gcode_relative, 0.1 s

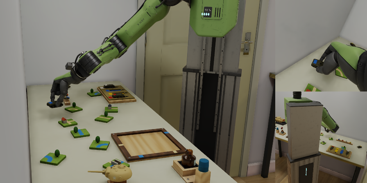R 368 -551 72, 27 -25 -93, -49 -86 9, 12, tips 15 27 124, 15 64 125, 6 44 63, -10 42 56. Base. Camera 1436 129 463, -92 -29 -27, -31 95 3

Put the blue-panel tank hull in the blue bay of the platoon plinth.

G91 G1 X-19.5 Y14.1 Z0.3 A-0.7 B0.0 C0.5 S0.0
